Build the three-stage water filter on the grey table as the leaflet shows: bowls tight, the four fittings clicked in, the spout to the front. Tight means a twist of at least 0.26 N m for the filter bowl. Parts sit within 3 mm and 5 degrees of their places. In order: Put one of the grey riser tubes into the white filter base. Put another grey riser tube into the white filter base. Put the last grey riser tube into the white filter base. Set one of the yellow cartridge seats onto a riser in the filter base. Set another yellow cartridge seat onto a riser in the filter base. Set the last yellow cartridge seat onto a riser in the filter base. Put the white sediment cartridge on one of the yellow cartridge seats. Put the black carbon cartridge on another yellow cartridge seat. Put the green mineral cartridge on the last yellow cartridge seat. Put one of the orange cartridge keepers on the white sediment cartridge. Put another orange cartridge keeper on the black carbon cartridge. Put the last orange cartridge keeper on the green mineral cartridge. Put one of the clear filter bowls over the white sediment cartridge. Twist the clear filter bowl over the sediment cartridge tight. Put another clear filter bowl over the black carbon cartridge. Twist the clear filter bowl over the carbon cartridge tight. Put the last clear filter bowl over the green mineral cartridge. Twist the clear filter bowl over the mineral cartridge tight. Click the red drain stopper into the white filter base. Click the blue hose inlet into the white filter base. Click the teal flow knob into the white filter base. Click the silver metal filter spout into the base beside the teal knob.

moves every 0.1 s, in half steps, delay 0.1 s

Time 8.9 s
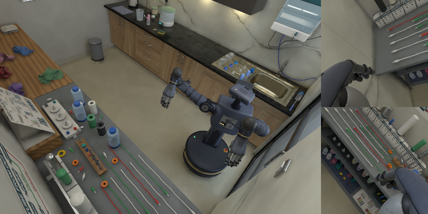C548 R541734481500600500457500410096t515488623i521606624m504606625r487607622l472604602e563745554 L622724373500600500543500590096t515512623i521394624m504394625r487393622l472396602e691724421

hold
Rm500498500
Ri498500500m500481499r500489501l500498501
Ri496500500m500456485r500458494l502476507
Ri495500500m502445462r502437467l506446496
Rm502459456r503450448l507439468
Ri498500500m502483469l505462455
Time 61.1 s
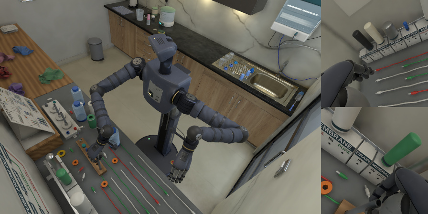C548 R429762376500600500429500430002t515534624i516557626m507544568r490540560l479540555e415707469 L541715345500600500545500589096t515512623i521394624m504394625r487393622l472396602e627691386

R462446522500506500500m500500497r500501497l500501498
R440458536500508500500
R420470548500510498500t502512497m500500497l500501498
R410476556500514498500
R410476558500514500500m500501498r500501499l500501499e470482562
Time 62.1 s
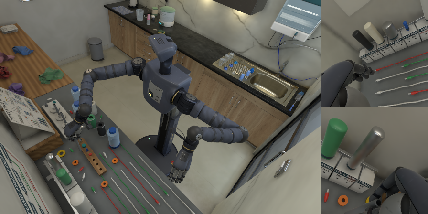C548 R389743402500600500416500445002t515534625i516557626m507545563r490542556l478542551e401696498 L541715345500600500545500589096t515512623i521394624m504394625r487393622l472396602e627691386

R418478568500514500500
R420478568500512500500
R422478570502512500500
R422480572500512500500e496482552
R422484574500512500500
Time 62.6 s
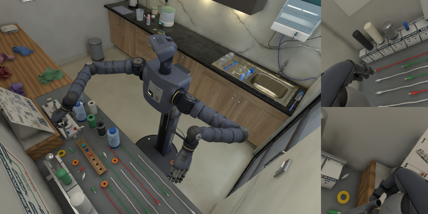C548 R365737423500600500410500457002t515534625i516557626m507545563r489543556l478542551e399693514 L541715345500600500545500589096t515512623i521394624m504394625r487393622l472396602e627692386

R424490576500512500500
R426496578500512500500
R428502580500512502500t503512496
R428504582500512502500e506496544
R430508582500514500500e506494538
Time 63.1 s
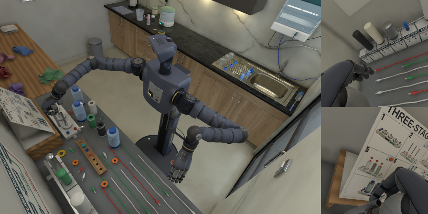C548 R346736442500600500406500466002t515534624i516557626m507545563r489543556l478542551e400692527 L541715345500600500545500589096t515512623i521394624m504394625r487393622l472396602e627691386

R432512582500514500500e506500532
R434514584500512500500e506502530
R436514586500512502500e506498530
R438516588500512502500
R440516586500512500500
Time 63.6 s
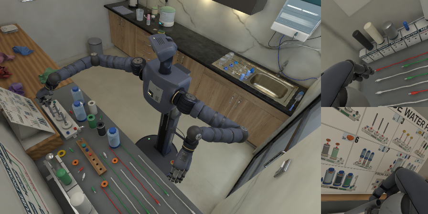C548 R325739468500600500402500479002t516534624i516557626m507545563r489543556l478542551e402692535 L541715345500600500545500589096t515512623i521394624m504394625r487393622l472396602e627692386

R442518588500512500500
R444516588500512502500
R448518586500512500500
R456522578500510500500
R468530556500508502500
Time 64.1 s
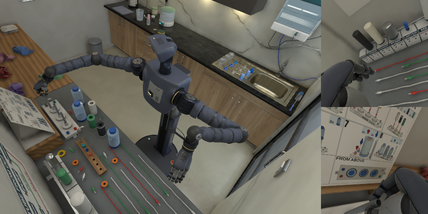C548 R312744490500600500401500489002t516534624i516557626m507545563r489543556l478542551e402694538 L541715345500600500545500589096t515512623i521394624m504394625r487393622l472396602e627691386

R480536534
R492524514
R498508504502502500500
hold
hold
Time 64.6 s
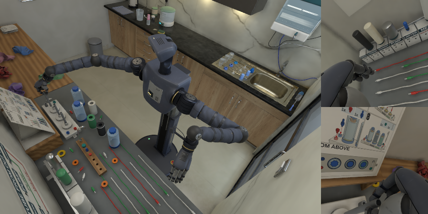C548 R308750496500600500400500492002t516534624i516557626m507545563r489543556l478542551e402696537 L540715345500600500545500589096t515512623i521394624m504394625r487393622l472396602e627691386

R510502504
R516504510
R512508510
R504512504
R500514498
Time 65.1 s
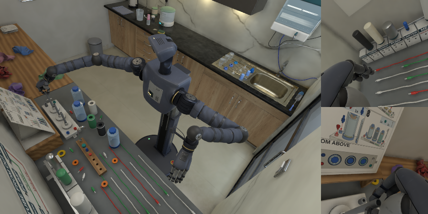C548 R310751498500600500400500493002t516534624i516557626m507545563r489543556l478542551e404696541 L541715346500600500545500589096t515512623i521394624m504394625r487393622l472396602e627691386

R500514498
R500514498
R500514500
hold
hold
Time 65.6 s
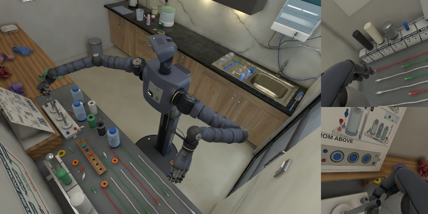C548 R310755497500600500400500492002t516534624i516557626m507545563r489543556l478542551e403698540 L541715345500600500545500589096t515512623i521394624m504394625r487393622l472396602e627691386

hold
R502518500e502500500
R502536500e500502496
R502540500498500500500e498510494
R500536500
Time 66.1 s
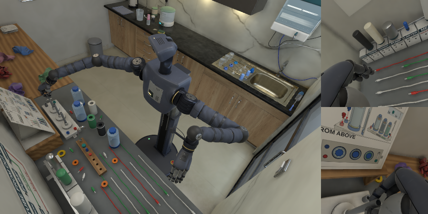C548 R310760497500600500400500492002t516534624i516557626m507545563r489543556l478542551e403699539 L541715345500600500545500589096t515512623i521394624m504394625r487393622l472396602e627691386

R500522500
hold
R502500500
hold
Rt501509497i502491497
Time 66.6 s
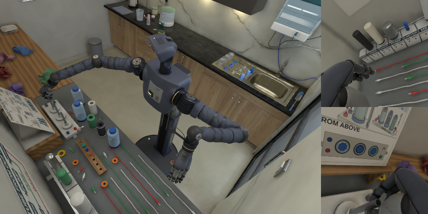C548 R310764497500600499400500492002t516534624i516557626m507545563r489543556l478542551e404700539 L541715345500600500545500589096t515512623i521394624m504394625r487393622l472396602e627691386

Rt500503499i500497499
R500498500t500499500i500501500
Rt500498500i499502500
R500494500t500497500i499503500
R500480500t500496500i499504500
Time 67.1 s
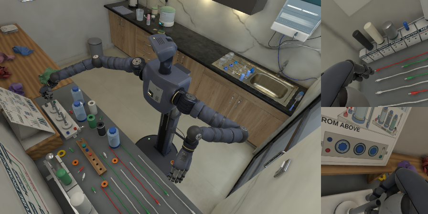C548 R310763497500600500400500492006t515531624i516559626m507545563r489543556l478542551e404700539 L541715345500600500545500589096t515512623i521394624m504394625r487393622l472396602e627691386

R502462500t500489500i499513500m500498503r500500503l501498502
R510450498500502500500t500482500i500520499m500497505r500499504l500499503
R518446496498506500500t500477500i500524499m500499507r500498507l501498506
R536458492494514500500t500484500m500500506r500499504
R556474488492522498500i500509500m499501506r500501503l500500503
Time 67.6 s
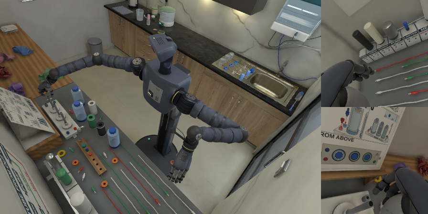C548 R313752496499600498400499496038t515510625i515583625m507543569r490541562l478540556e405695545 L541715345500600500545500589096t515512623i521394624m504394625r487393622l472396602e627691386

R572482484490528500500r500500502l500500502
R582486482490530500500r500500502
R586488484490532500500
R582488484490532500500r500500501l501500501
R570492486490526500500r500499501
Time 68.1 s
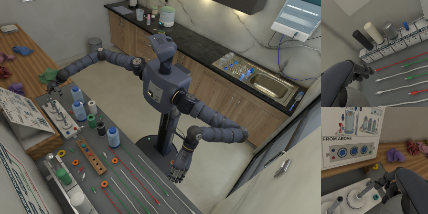C548 R334748492496599489403499524046t515505624i515589625m506543574r490541565l478539559e410693556 L541715345500600500545500589096t515512623i521394624m504394625r487393622l472396602e627691386

R558502488492520500500
R542518492496516500500r500499501
R524526496498510500500
R510520498
hold
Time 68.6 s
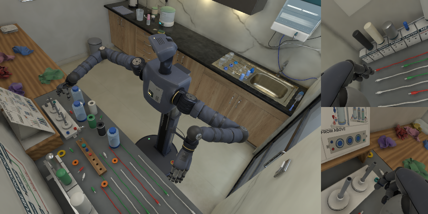C548 R346750490493599485408499538046t515505624i515589625m506543574r490540566l479539559e412693558 L541715345500600500545500589096t515512623i521394624m504394625r487393622l472396602e627691386

hold
hold
B500500504
B500500517
B500500535
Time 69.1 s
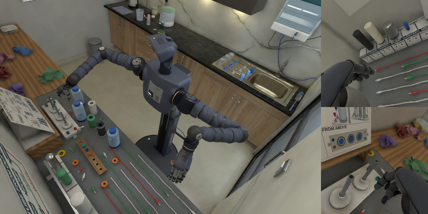C548 R346751486494599485407500536046t515505624i515589625m506543574r490540566l479539559e410693556 L543715346500600500543500590096t515512623i521394624m504394625r487393622l472396602e629691388

R502498496 L504500498 B500500551
R504498494 B500500560
B500500562
L502500500 B500500558
B500500549
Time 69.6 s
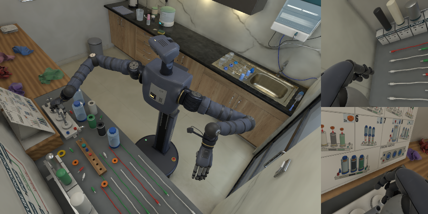C548 R351751445497599484401500515046t515505624i515589625m506543574r490540566l479539559e398693527 L574715351500600500523500597096t515512623i521394624m504394625r487393622l472396602e647691411

B500500535
L496500502 B500500518
R498500502
R498500504 L496500500
hold
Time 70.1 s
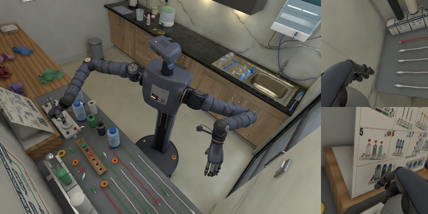C548 R353751434498599484400500509046t515505624i515589625m506543574r490540566l479539559e395693518 L582715354500600500516500599096t515512623i521394624m504394625r487393622l472396602e652691419

hold
hold
R504500494498506500500
R506500486496514500500
R508502474492520502500
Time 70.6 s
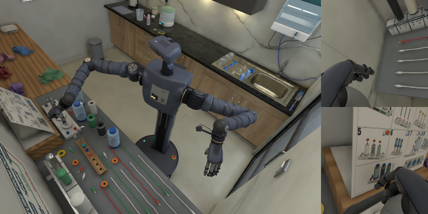C548 R354751432497598481401500516046t515505624i515589625m506543574r490540566l479539559e395694517 L582715354500600500516500599096t515512623i521394624m504394625r487393622l472396602e652691419

R510502468490528502500
R512504464490532502500
R514502462490532504500
R516502462490532504500
R514504464490534506500
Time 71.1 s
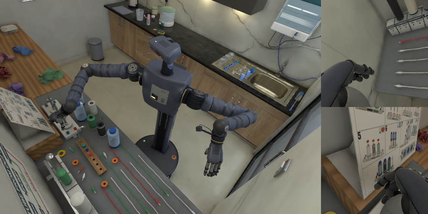C548 R357751422488596474409500542046t515505624i515589625m506543574r490540566l479539559e394698504 L582715354500600500516500599096t515512623i521394624m504394625r487393622l472396602e652691419

R514514464490534506500
R516528462492532506500
R516550462492532506500
R516570462492532508500e514536432
R516580462492532508500
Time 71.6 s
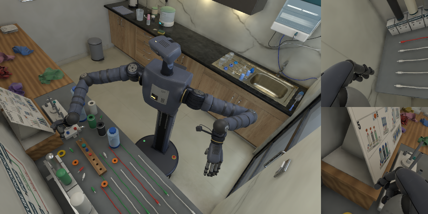C548 R361764411472592472429500570046t515505624i515589625m506543574r490540566l479539559e396707487 L582715354500600500516500599096t515512623i521394624m504394625r487393622l472396602e652691419

R516582462492532508500
R514584470494526508500
R508582480496520506500
R490584496498512502500
R476584508498504502500e520526480
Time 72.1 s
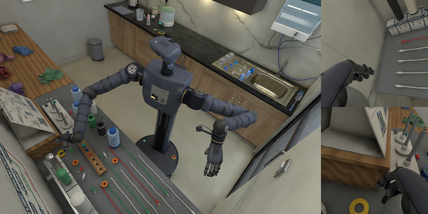C548 R362785405463589475443500582046t515505624i515589625m506543574r490540566l479539559e404720472 L582715354500600500516500599096t515512623i521394624m504394625r487393622l472396602e652691419

R474570512e516520488
R478548512
R488524506
R496506502
hold
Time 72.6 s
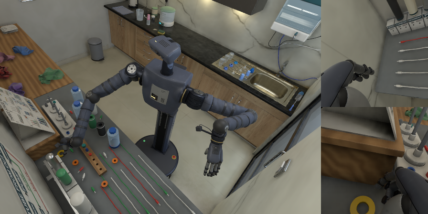C548 R357797407462589474444500583046t515505624i515589625m506543574r490540566l479539559e407724470 L582715354500600500516500599096t515512623i521394624m504394625r487393622l472396602e652691419

hold
R494510498
R490520494
R492524492
R492524492
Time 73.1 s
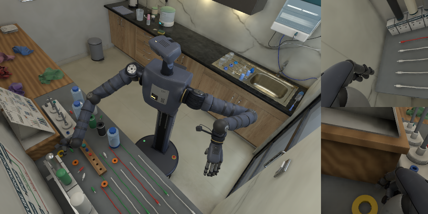C548 R356800406462589474444500583046t515505624i515589625m506543574r490540566l479539559e409725467 L582715354500600500516500599096t515512623i521394624m504394625r487393622l472396602e652691419

R490524492
R490520494
R496512498
hold
R500502500t499500500
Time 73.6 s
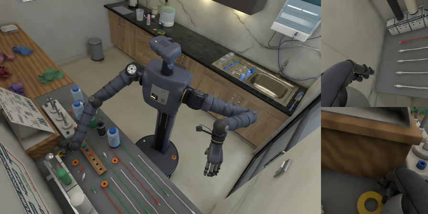C548 R354804405462589474443500583046t516505625i515588625m506543574r490540566l479539559e412727463 L582715354500600500516500599096t515512623i521394624m504394625r487393622l472396602e652691419

hold
Rt499504500i500496500
Ri500495500
Rt499504500i500495500
R498502498t499504500i500495500
Rt499504500i500495500
R500502500i500495500
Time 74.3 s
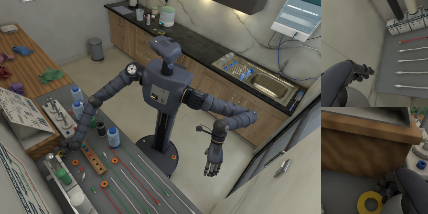C548 R354804405462589474443500582040t516508624i515582625m506543574r490540566l479539559e413727463 L582715354500600500516500599096t515512623i521394624m504394625r487393622l472396602e652691419

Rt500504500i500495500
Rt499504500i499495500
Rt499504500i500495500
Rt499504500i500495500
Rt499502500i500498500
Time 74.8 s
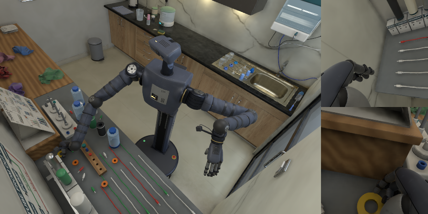C548 R354804405462589474444500583034t516511625i515577626m506543574r490540566l479539559e413727463 L582715354500600500516500599096t515512623i521394624m504394625r487393622l472396602e652691419

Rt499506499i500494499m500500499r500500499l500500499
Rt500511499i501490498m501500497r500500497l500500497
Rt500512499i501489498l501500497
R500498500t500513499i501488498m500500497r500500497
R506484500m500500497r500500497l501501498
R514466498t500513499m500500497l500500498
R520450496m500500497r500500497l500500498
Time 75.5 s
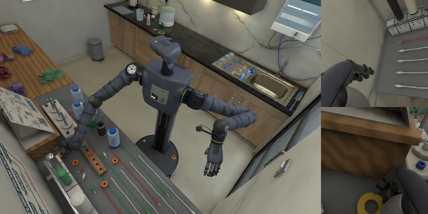C548 R356801404462589474443500582020t516520624i516567624m506543569r490540561l479540555e410726465 L582715354500600500516500599096t515512623i521394624m504394625r487393622l472396602e652691419

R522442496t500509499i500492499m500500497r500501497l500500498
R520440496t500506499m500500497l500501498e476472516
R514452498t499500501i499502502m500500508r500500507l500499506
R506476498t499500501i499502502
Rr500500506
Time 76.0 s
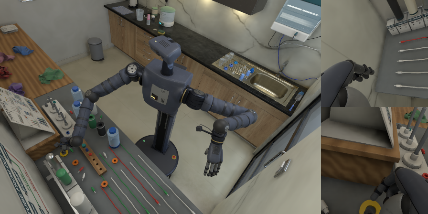C548 R360788404462589474443500582011t515527624i515563624m507543570r490540563l478539557e405720469 L582715354500600500516500599096t515512623i521394624m504394625r487393622l472396602e652691419

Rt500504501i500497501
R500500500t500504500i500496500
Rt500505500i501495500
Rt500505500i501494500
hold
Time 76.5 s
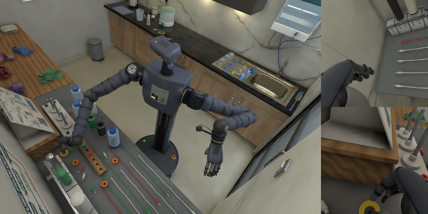C548 R360788404462589474443500582005t515532624i516559625m506543575r490540566l478539560e405720469 L582715354500600500516500599096t515512623i521394624m504394625r487393622l472396602e652691419

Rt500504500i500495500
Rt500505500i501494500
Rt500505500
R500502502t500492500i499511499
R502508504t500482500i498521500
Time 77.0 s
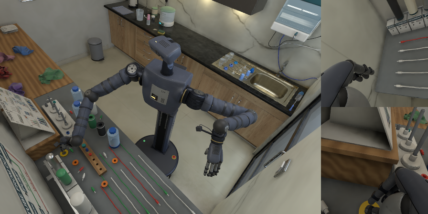C548 R360788404462589474443500583000t515538625i517552626m506543575r490540566l478539560e405721469 L582715354500600500516500599096t515512623i521394624m504394625r487393622l472396602e652691419

R504512506t500475500i498529500
R504514508t500475500i499526500
R502514508
R502514506
R502514506
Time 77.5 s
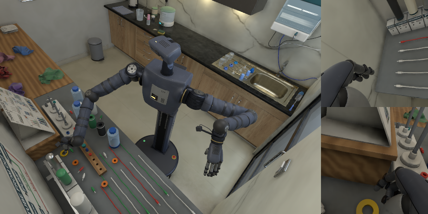C548 R361791406462589474444500583043t515507625i515587626m506543575r490540566l478539560e406722470 L582715354500600500516500599096t515512623i521394624m504394625r487393622l472396602e652691419

R504512506
R504512508
R502514508
R502514508
R504514506
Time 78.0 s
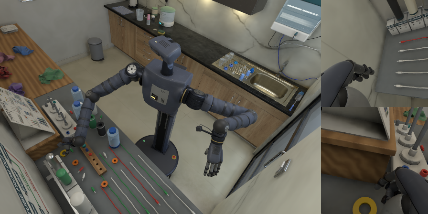C548 R362795407462589474444500583046t515505625i515588626m506543575r490540566l478539560e406724471 L582715354500600500516500599096t515512623i521394624m504394625r487393622l472396602e652691419

R502510504
hold
hold
hold
R496510498
